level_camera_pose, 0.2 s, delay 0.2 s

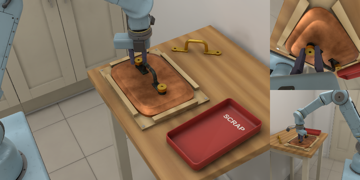R -32 657 865, 1 100 -1, 99 -1 -12, 25. Camera 709, -6 67 74, 100 8 0
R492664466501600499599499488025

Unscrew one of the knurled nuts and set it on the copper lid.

R491665469500600499568500573015
